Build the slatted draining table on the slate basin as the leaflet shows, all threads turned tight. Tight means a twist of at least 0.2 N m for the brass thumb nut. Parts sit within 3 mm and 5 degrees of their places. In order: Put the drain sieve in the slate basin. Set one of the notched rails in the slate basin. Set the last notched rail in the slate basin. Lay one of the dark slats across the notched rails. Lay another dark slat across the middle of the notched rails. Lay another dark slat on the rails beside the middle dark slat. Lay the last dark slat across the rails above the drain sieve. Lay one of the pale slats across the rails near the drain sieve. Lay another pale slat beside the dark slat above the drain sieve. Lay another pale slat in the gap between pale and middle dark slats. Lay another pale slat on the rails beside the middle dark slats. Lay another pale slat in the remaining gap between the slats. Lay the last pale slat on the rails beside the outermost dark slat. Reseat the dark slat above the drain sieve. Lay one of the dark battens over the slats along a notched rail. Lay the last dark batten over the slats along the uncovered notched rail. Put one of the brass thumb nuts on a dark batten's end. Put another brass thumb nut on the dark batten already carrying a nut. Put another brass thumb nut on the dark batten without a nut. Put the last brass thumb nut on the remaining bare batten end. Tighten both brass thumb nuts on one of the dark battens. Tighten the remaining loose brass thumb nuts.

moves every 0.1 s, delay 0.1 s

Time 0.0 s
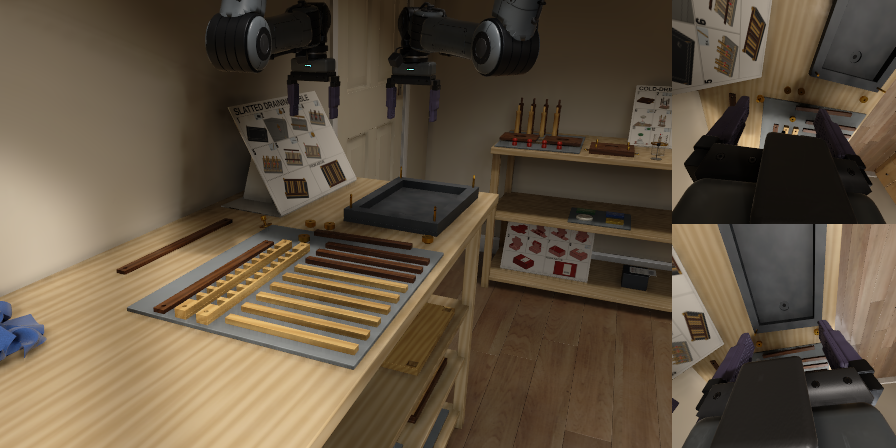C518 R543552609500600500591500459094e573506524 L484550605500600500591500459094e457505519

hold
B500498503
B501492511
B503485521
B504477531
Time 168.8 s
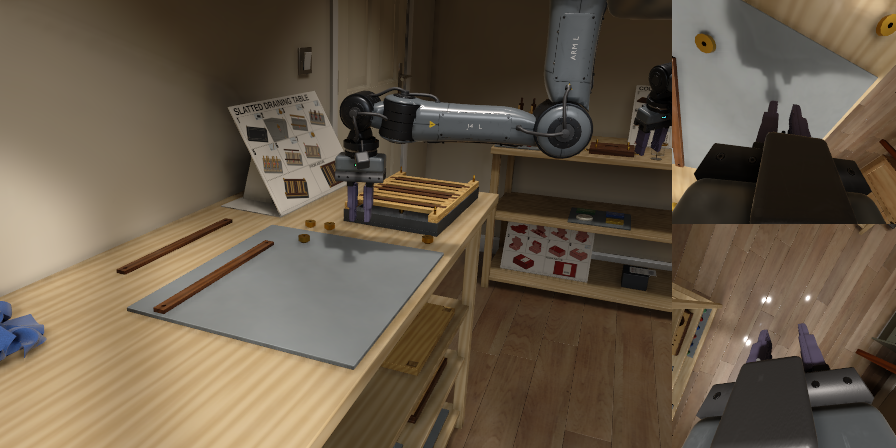C518 R711580656509594534596482524040e728539550 L510591534501600500597499477019e598540517

L474500459500518500500
L478500464499511500500
L482499472499505500500
L489500481500502500500
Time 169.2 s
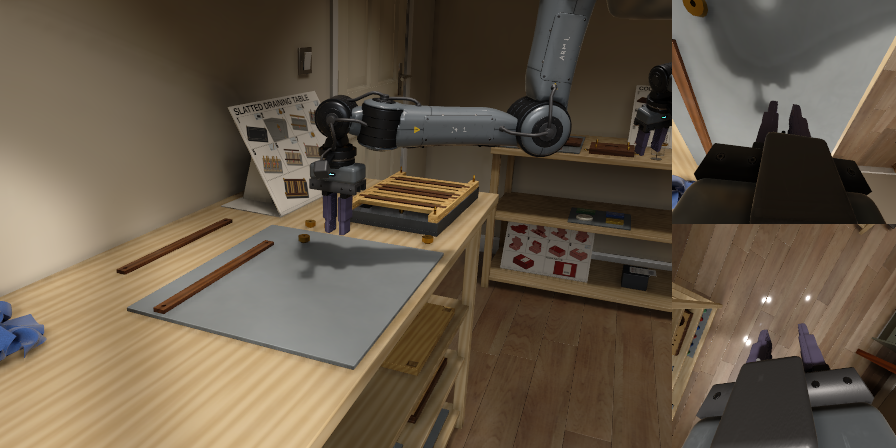C518 R711580656509594534596482524040e728539550 L499591516500600500588500452019e588540519

L493500489
L497500495
hold
L500500500
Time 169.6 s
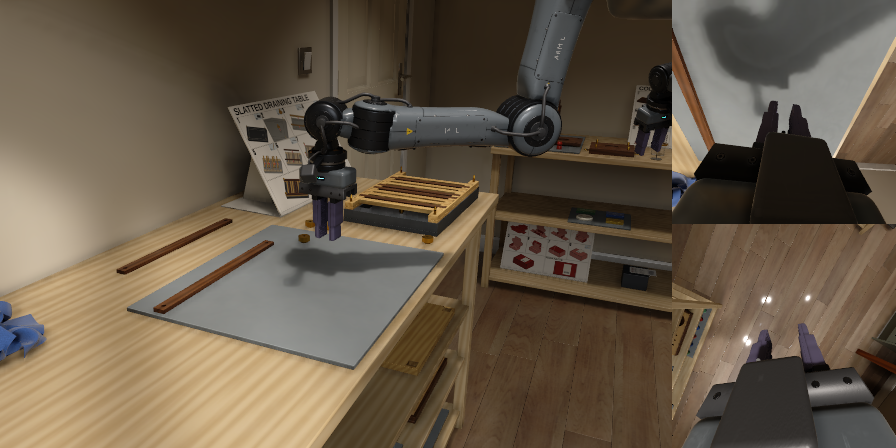C518 R711580656509594534596482524040e728539550 L496591510501600500587500450019e584540518

hold
B501501500
B505505502
B512514505
B521525508
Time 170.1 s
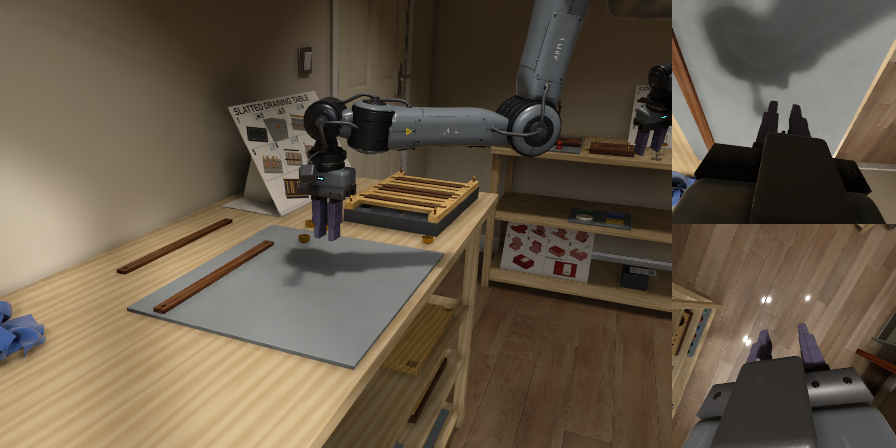C518 R710580656509594534596482524040e727539550 L495592510501600500587500450019e583540518

B529534511
B535541514
B538545515
B539546515
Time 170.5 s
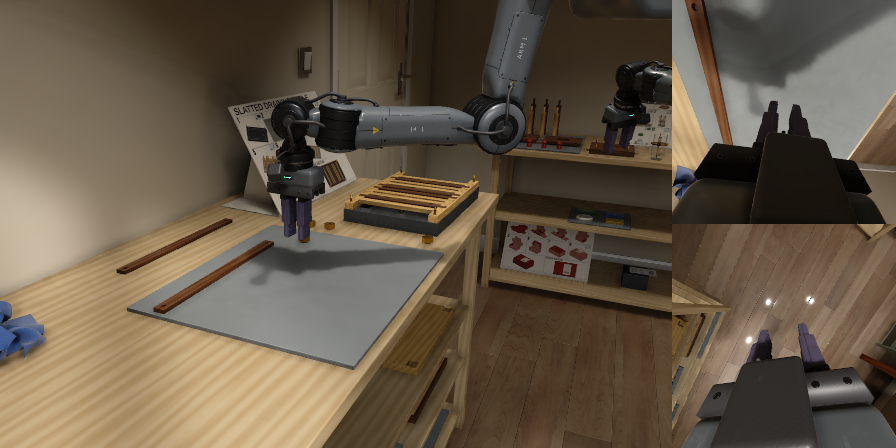C518 R689580664508594535595482527040e709539559 L478591511500600500588500453019e567540522

B539545515
B536541514
B530535512
B523527509
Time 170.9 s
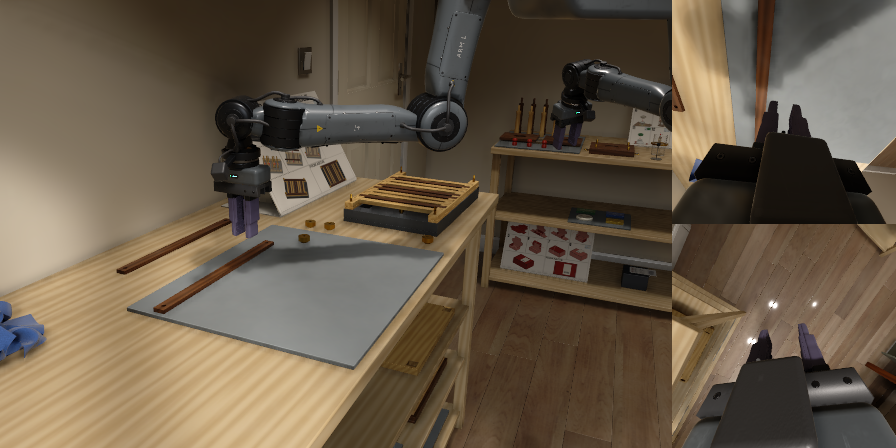C518 R657580675506594535593482531040e683539570 L454591512500600500590500457019e542540527

B515517506
B506507503
hold
hold
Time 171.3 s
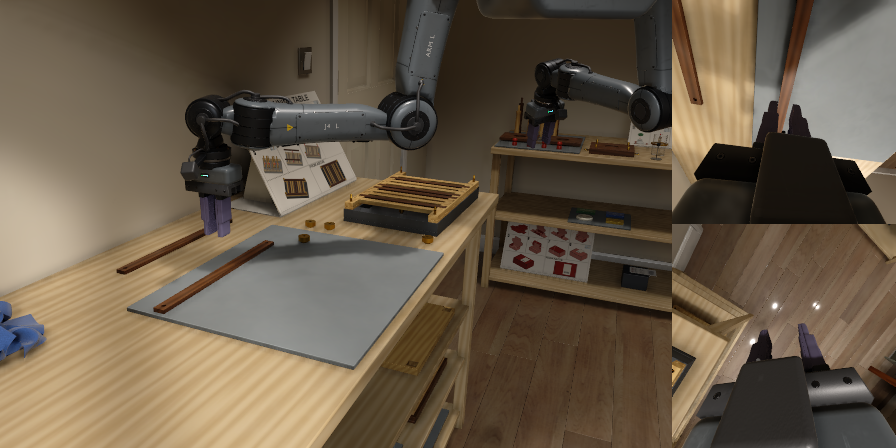C518 R643580679505594535593482533040e672538575 L444591512500600500591500459019e532540529

hold
hold
hold
hold
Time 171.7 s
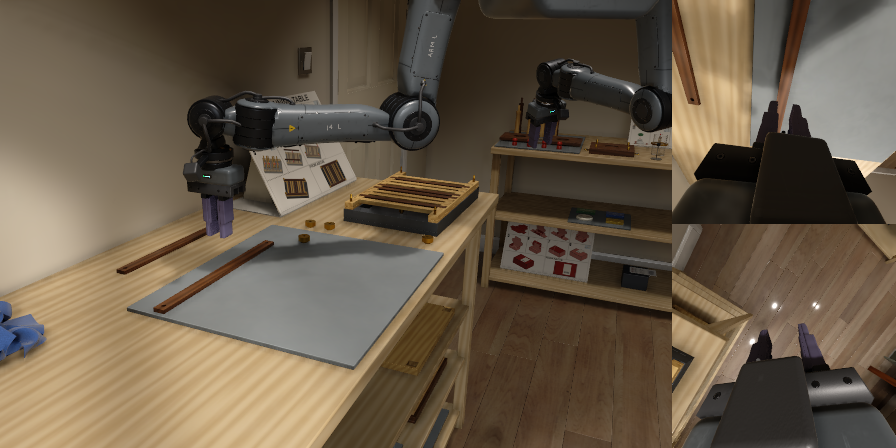C518 R645580678505594535593482533040e672539575 L445591512500600500591500459019e532540528

L500504500500500500515
L500510500
L500516499
L500521499
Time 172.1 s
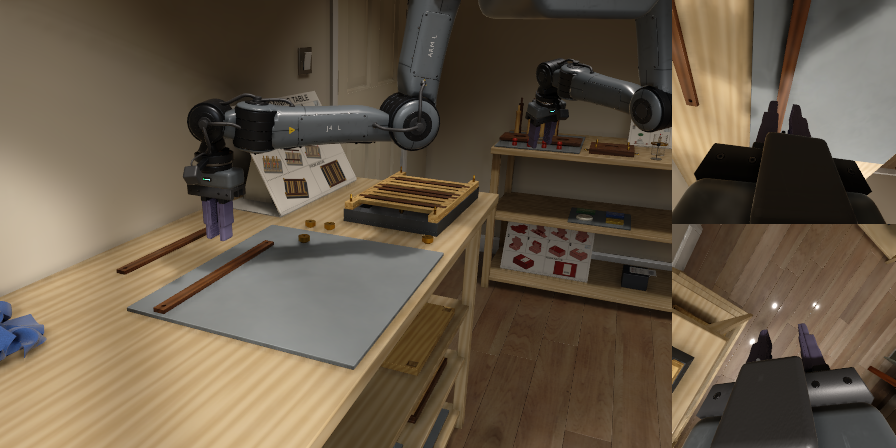C518 R644580679505594535593482533040e672539575 L445593512501600500591500459023e532540528

L500524500
L501524500
L500522499
L500519499
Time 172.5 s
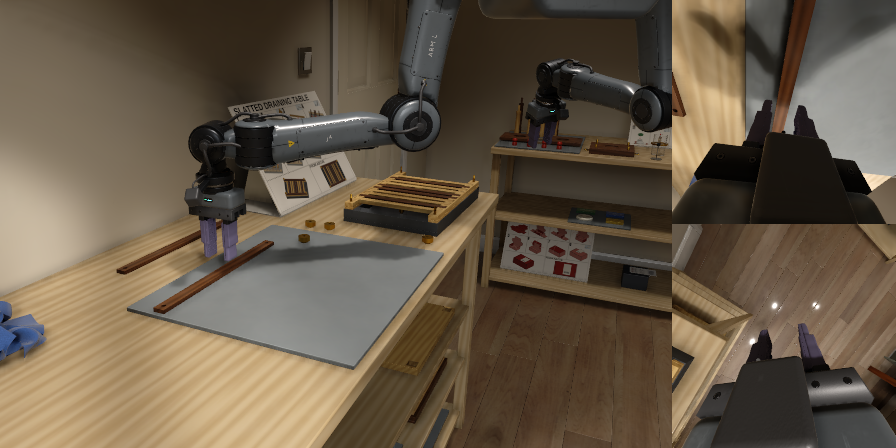C518 R644580679505594535593482533040e672539575 L445603512501600500591499459034e533540524

L500514500
L500509500
L500504500
L500501500
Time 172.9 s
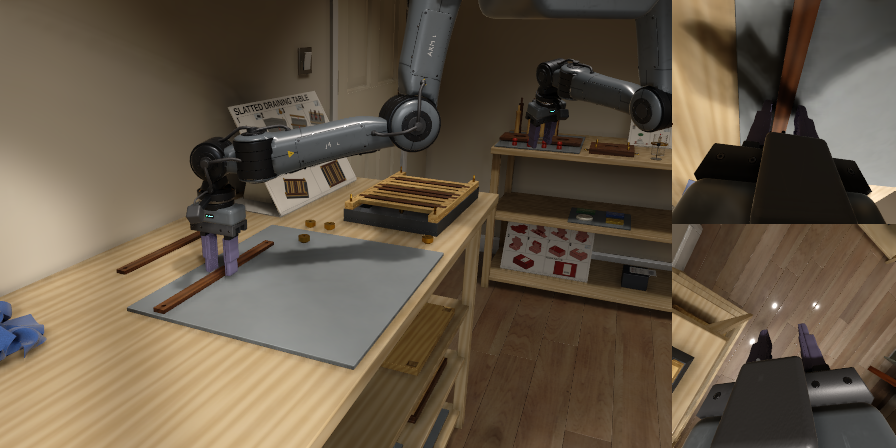C518 R644580679505594535593482533040e672539575 L445610511501600500591500459034e532540522

hold
hold
L500500500500500500466
hold
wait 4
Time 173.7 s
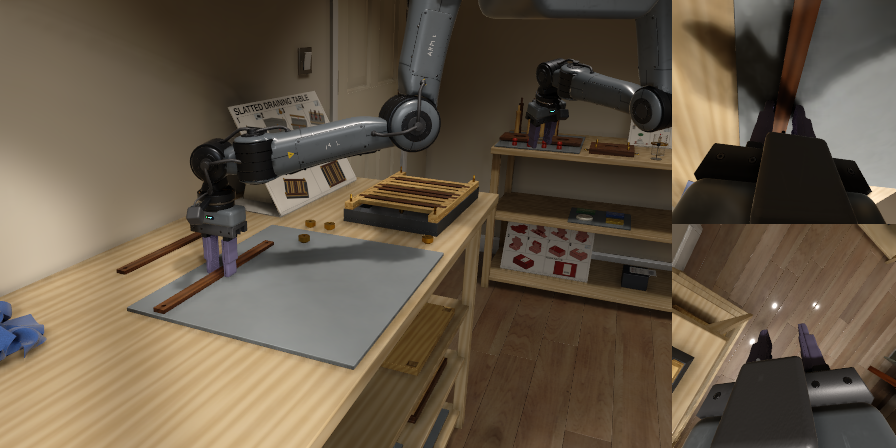C518 R644580679505594535593482533040e672539575 L445610511501600500591500459022e532540522

hold
hold
L500498500
L500493500
L500485500
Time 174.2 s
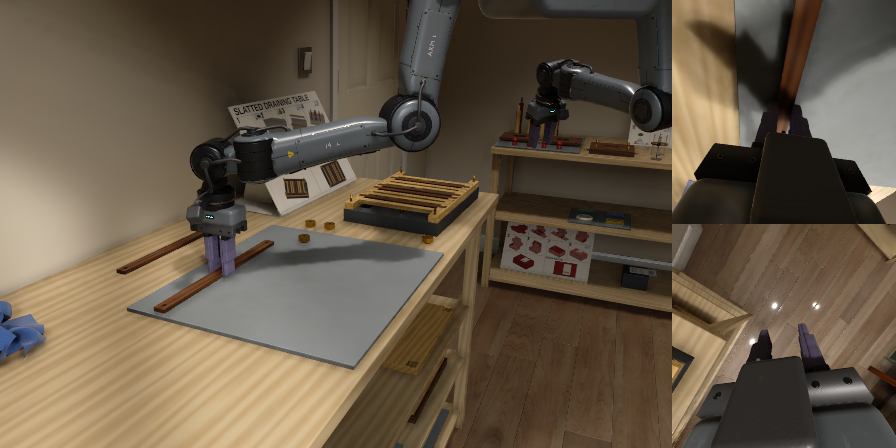C518 R644580679505594535593482533040e672539575 L445610511500600500591500459021e532540522

L500476500
L501467503
L504461507
L511465516
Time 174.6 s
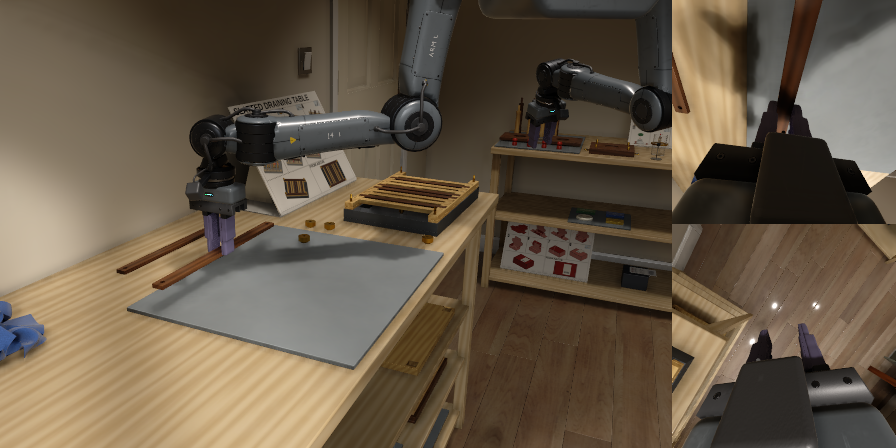C518 R644580678505594535593482533040e672539575 L445597512500600500591500459021e533540526

L519477528
L526490538
L529497542
L529499543500501500500
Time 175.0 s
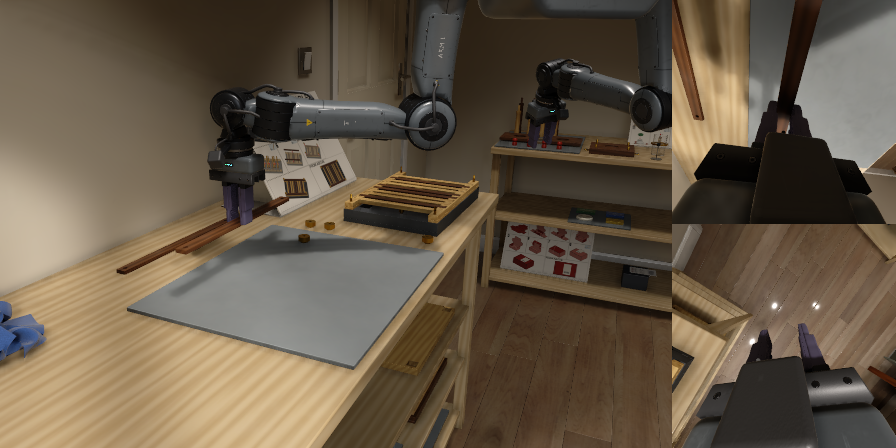C518 R645580679505594535593482533040e672538575 L454589526500600500591500459021e541540532

L529500543
L530500543
L530500544501501499500
L529500544
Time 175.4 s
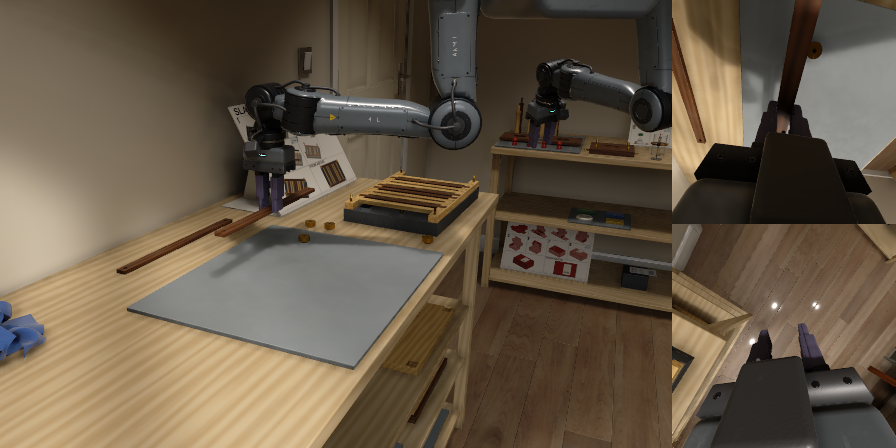C518 R645580679505594535593482533040e672538575 L467588545500600500591500458021e554540531

L529500544e512498482
L529500543
L530500543
L529500544501501501500
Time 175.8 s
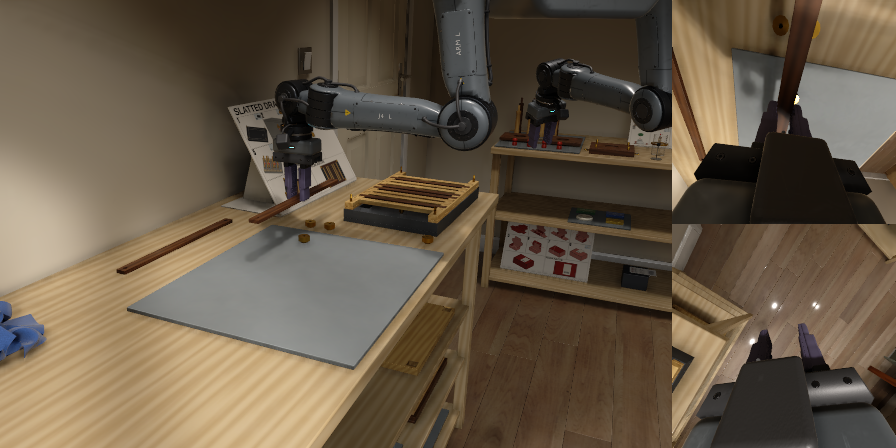C518 R645580678505594535593482533040e672538575 L480588565501600500591499458021e559539525

L528500544
L529500543502501500500
L529499544503501500500
L529500545502500501500
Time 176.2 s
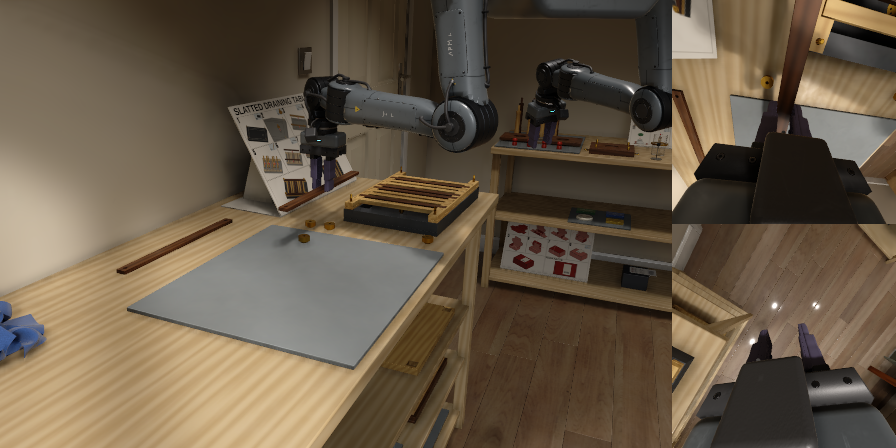C518 R644580679505594535593482533040e672538575 L492588584499600502590501457021e557539520

L528500545502500501500
L528499544
L529499544501501499500
L529500544
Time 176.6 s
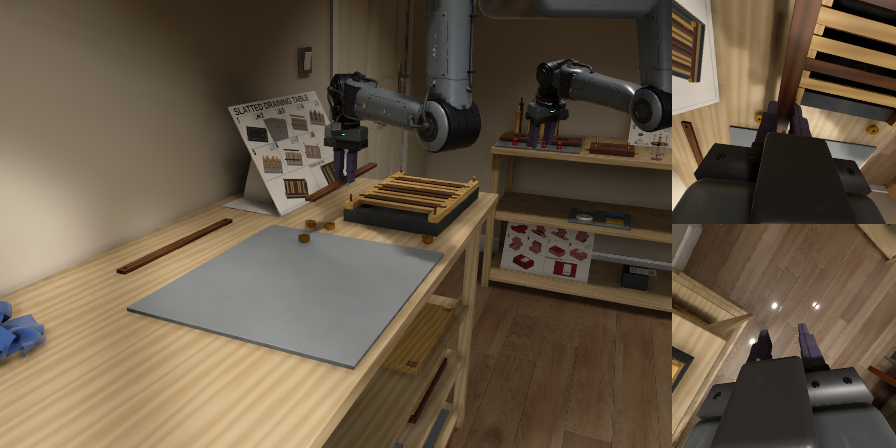C518 R644580678505594535593482533040e672538575 L505588604498600503590503456021e550540522

L529500544
L529499543500501499500
L529499542
L527501538
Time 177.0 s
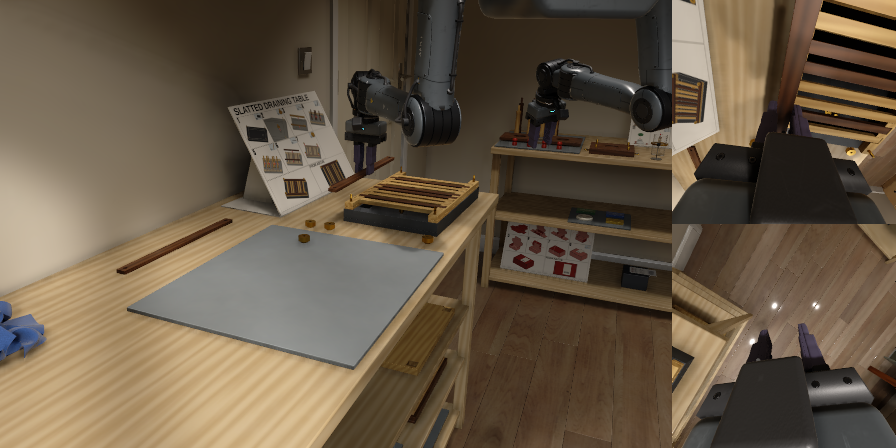C518 R644580678505594535593482533040e672538575 L518588624499600503589502455021e544540534

L522506531498500499500
L514509520
L506509509499500499500
L502508501
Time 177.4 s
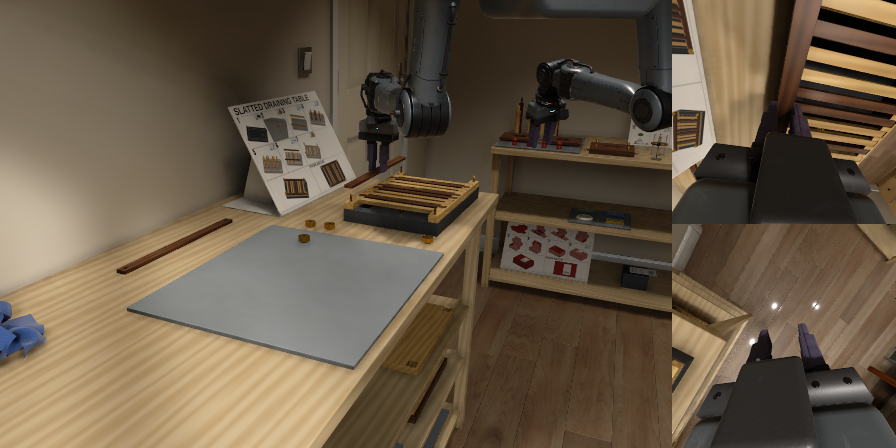C518 R645580679505593535593482533040e672538575 L526591636500600501589500455021e541538546

L500504500
hold
hold
hold
L500500500499501500500
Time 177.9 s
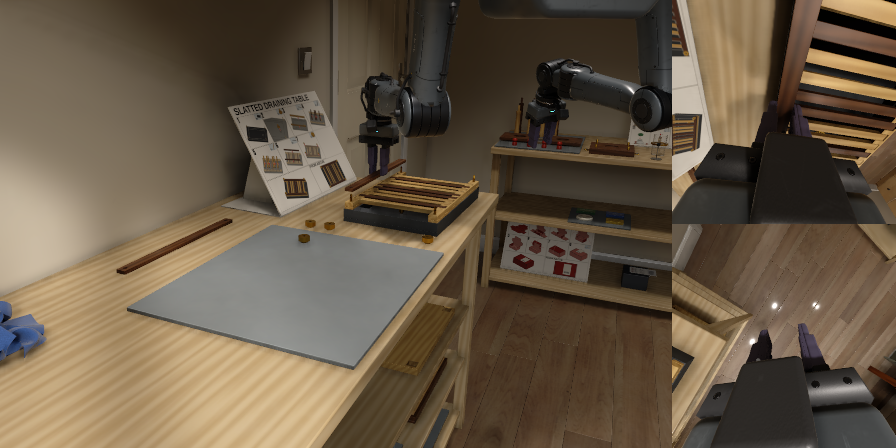C518 R644580679505594535593482533040e672538575 L526592636501600501589500455021e541538546

L500501500
L500503500
L500504499
L500504499500499501500
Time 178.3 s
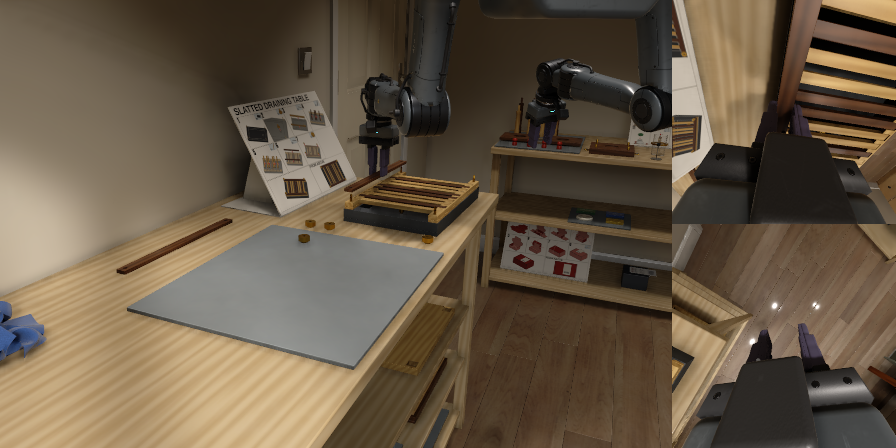C518 R644580679505594535593482533040e672538575 L526593636501600500589499455021e541538547

L500505500
L500505500500500500500
L500505500
L500506500
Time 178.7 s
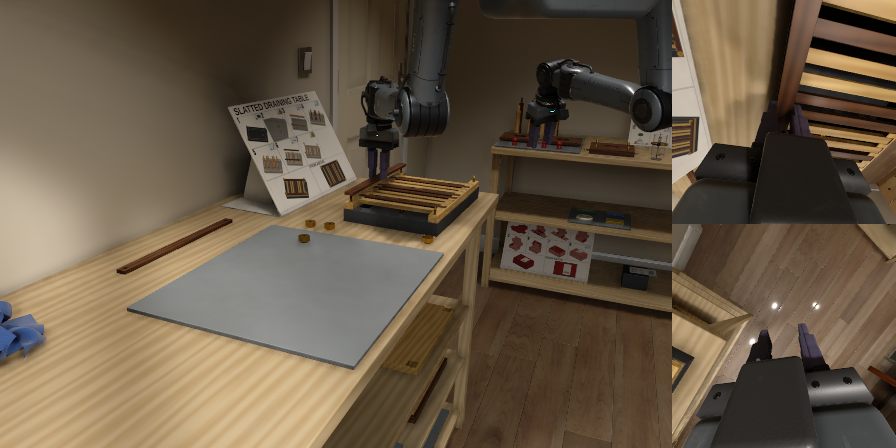C518 R644580679505594535593482533040e672538575 L526595636500600500589500455021e541538546

L500506500
L500505500
L500505500
L500506500
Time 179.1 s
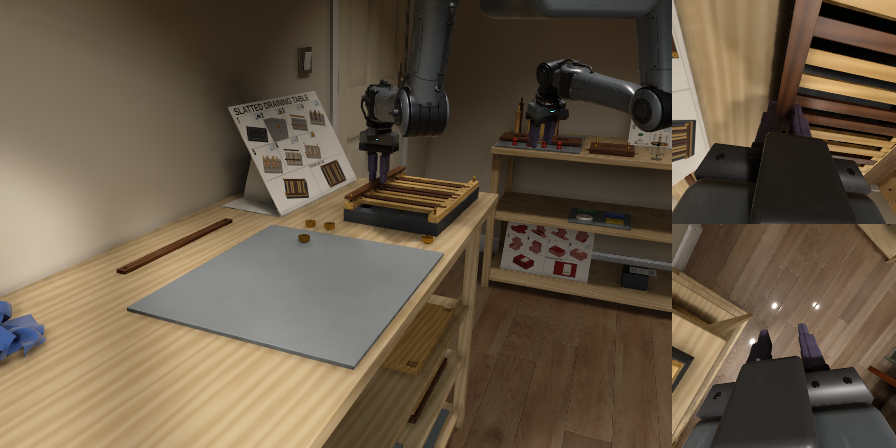C518 R644580679505594535593482533040e672538575 L526598636501600501589500455021e541538546

L500506500
L500500500500500500500
hold
L500500500
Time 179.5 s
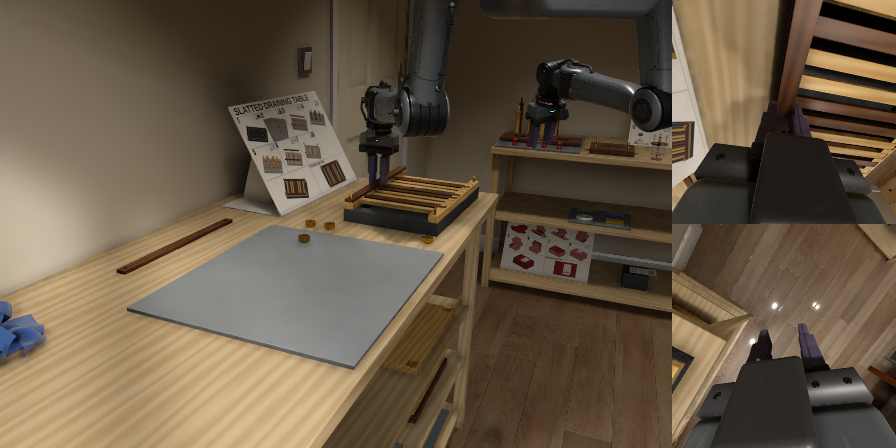C518 R644580679505594535593482533040e672538575 L526598636501600501589500455021e541538546

L500500500500500500500
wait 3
L500499500
L500498500
L501498500
L501499501
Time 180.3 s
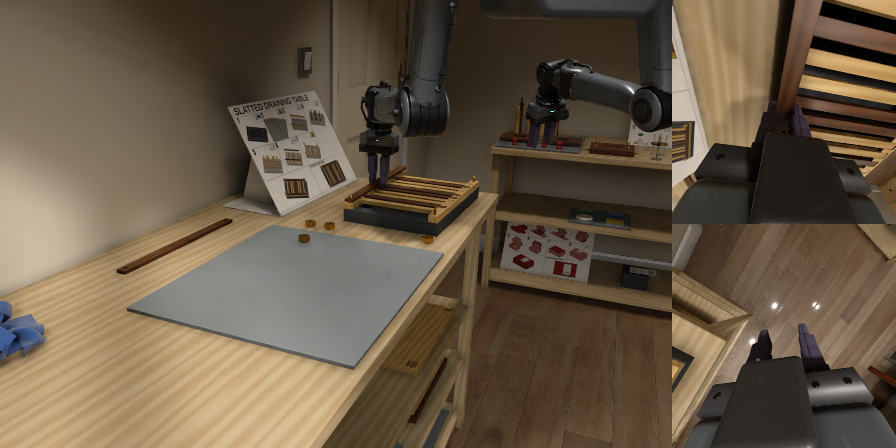C518 R644580679505594535593482533040e672538575 L526598636501600501589500455021e541538546

hold
L500501500
L500502500
L500503500
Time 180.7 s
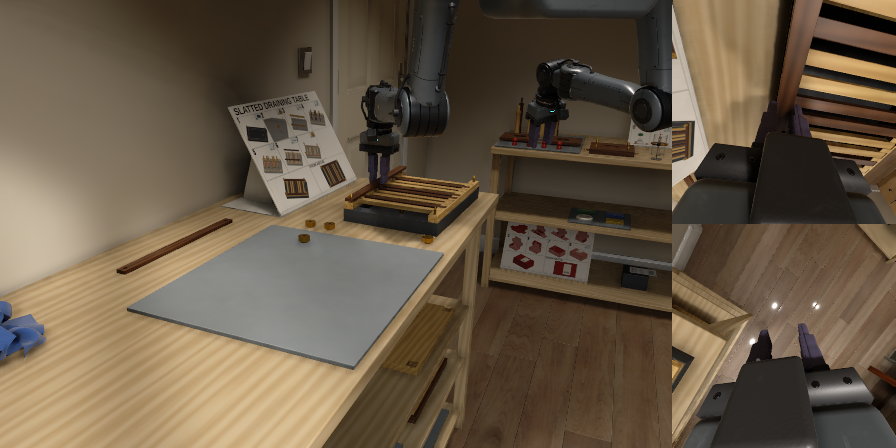C518 R644580678505594535593482533040e672538575 L526598636501600500589500455021e541538546

L500503500
L500503501
hold
L500501500
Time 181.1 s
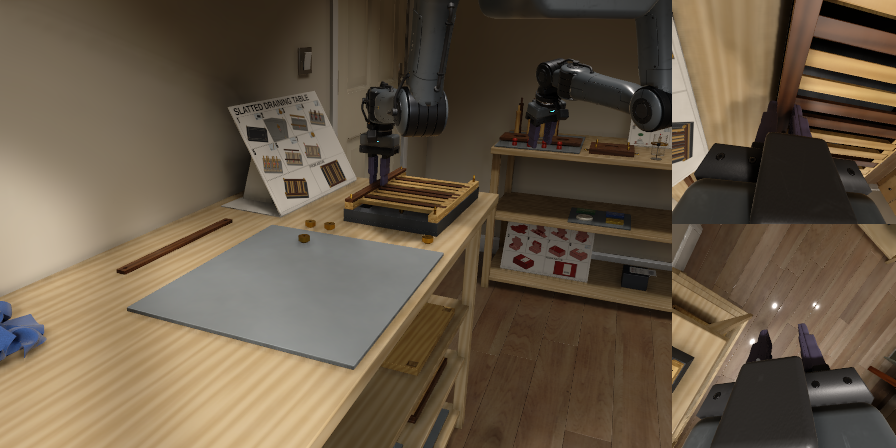C518 R644580679505594535593482533040e672538575 L526599636500600499589500455021e540538547

L500501500
hold
L500501500501500499513
hold
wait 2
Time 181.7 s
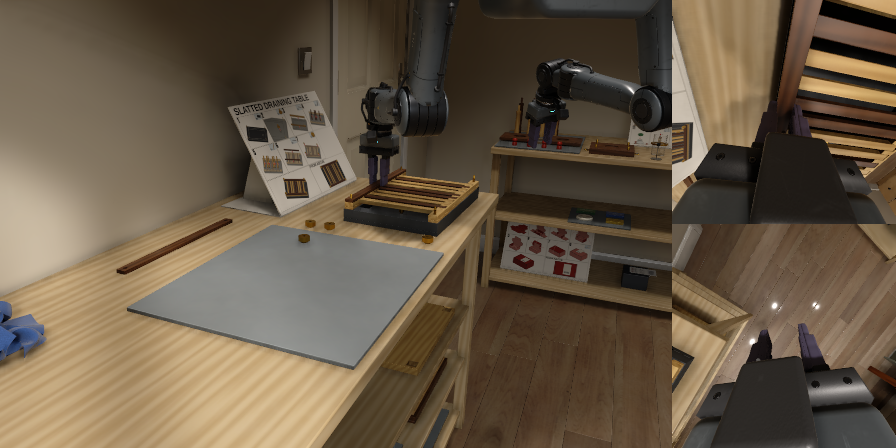C518 R644580679505594535593482533040e672538575 L526600636500600499589499455021e540538547

hold
hold
hold
L500496500500500500500
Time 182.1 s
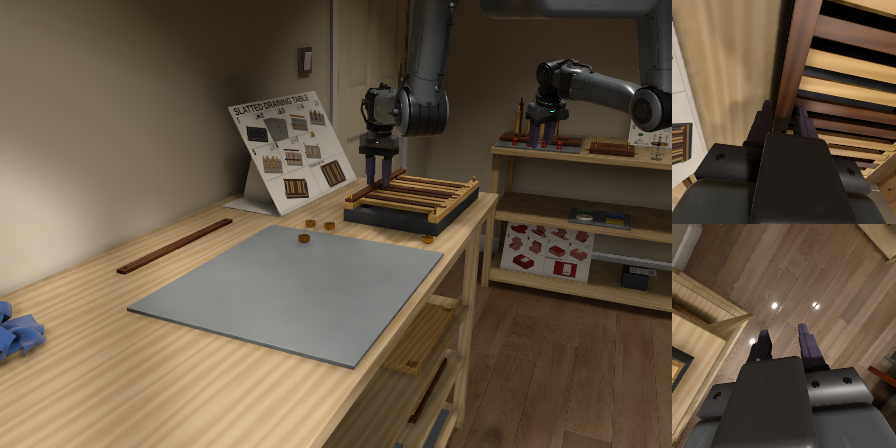C518 R644580678505594535593482533040e672538575 L526600636501600500589499455034e541538547

L500492500
L496486497
L489481493
L477484485
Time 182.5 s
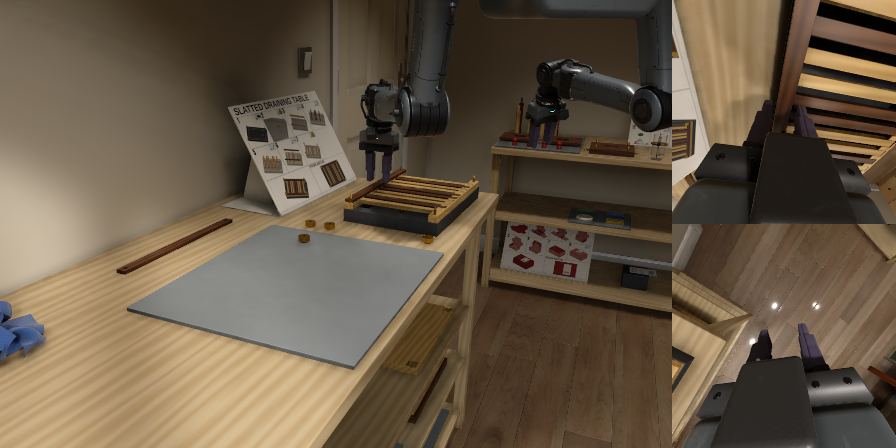C518 R645580679505594535593482533040e672538575 L526596635501600500589499455034e541538546

L466490477
L460496472
L458499471
L457500471
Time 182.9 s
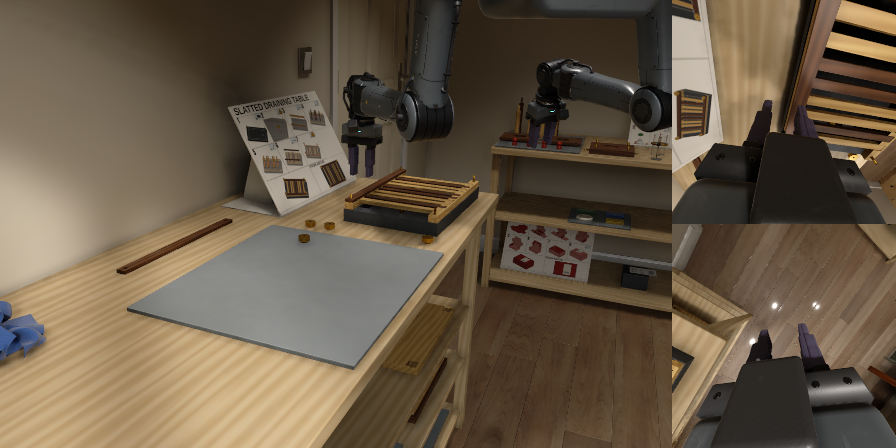C518 R644580678505594535593482533040e672538575 L512591626501600500589499455034e542539540

L457500471500499501500
L458500470
L457500471
L457500471
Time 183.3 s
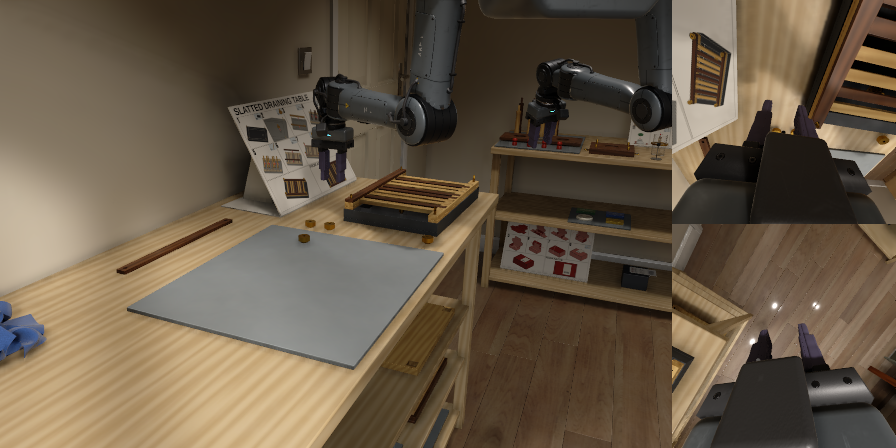C518 R644580678505594535593482533040e672538575 L494591612500600500590500456034e542540536

L457500471
L457500470
L457500471
L457500471499499500500
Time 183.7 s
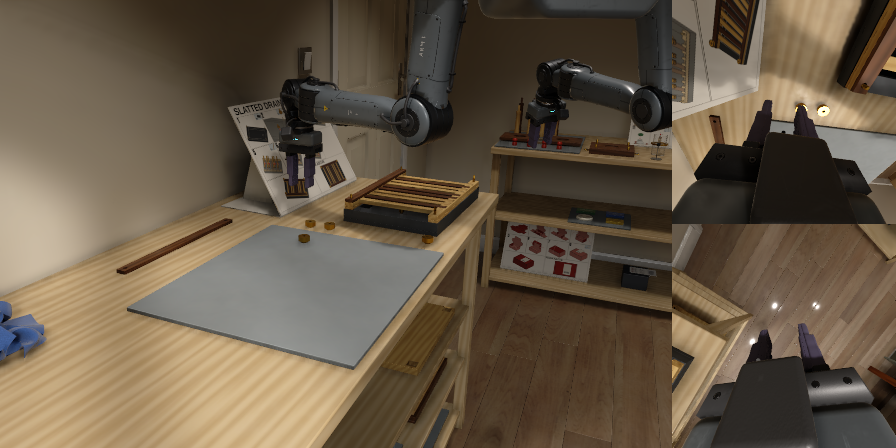C518 R644580678505594535593482533040e672538575 L475591599501600500590500456034e539540536

L458500471
L457499470
L457499470
L457500471
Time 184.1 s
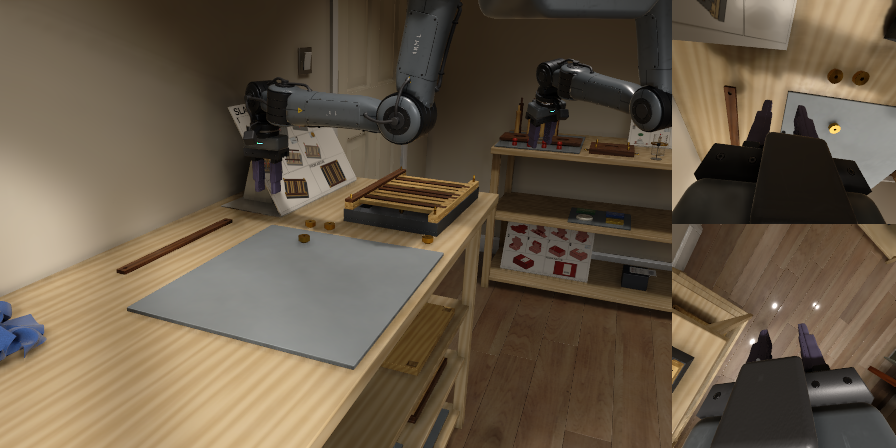C518 R645580679505594535593482533040e672538575 L456591585501600500590499456034e531539538

L457500471
L457500470
L458499470500499501500
L458499471
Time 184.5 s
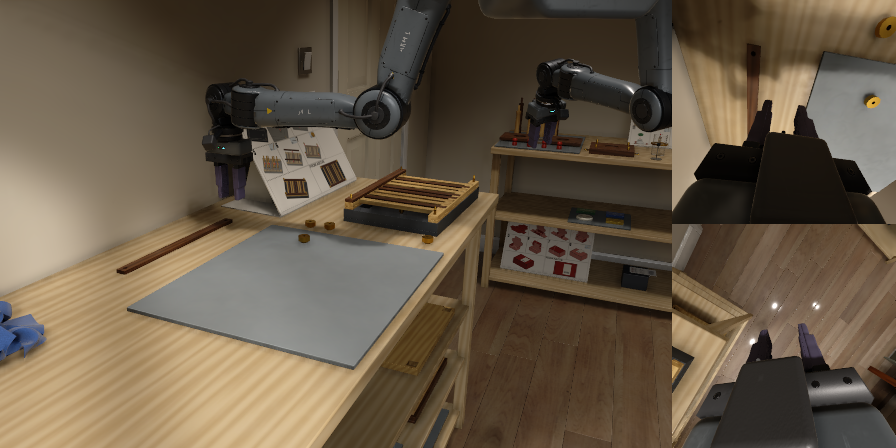C518 R644580679505594535593482533040e672538575 L437591572501600500590499456034e519536538

L458500471
L462505474
L469512478
L480521486
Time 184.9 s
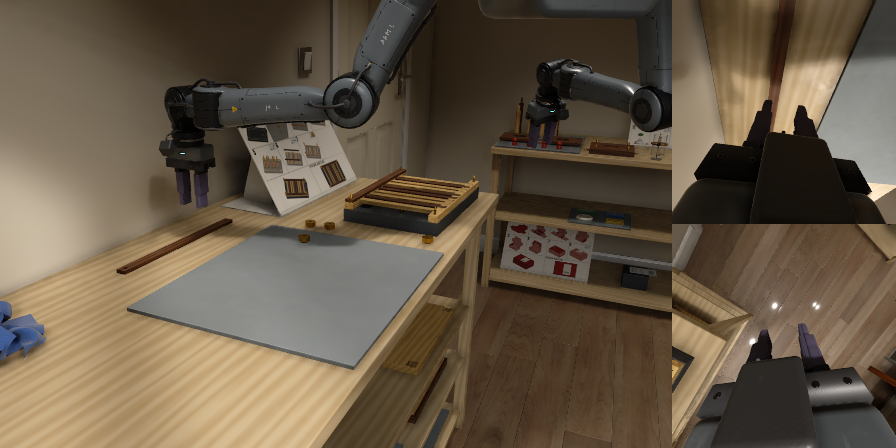C518 R644580679505594535593482533040e672538575 L419592559501600500590499457034e504530535

L491527493
L498524498
L500516500
L500508500
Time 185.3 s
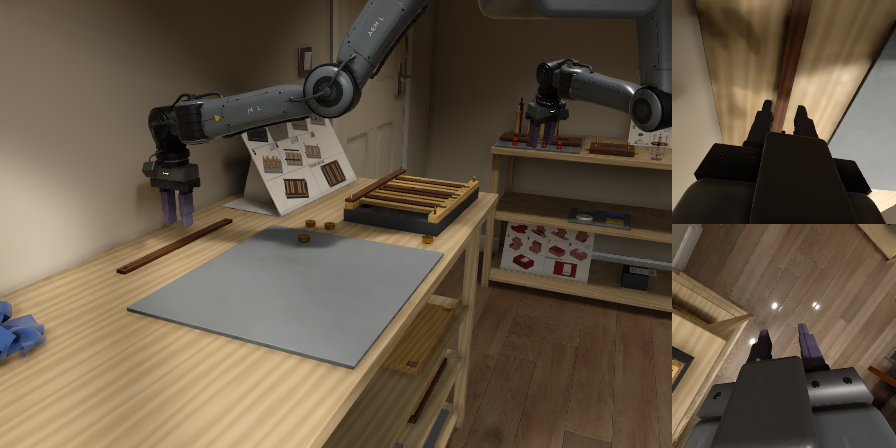C518 R644580678505594535593482533040e672538575 L414602555501600500590499457034e497526532

hold
hold
hold
L500505501
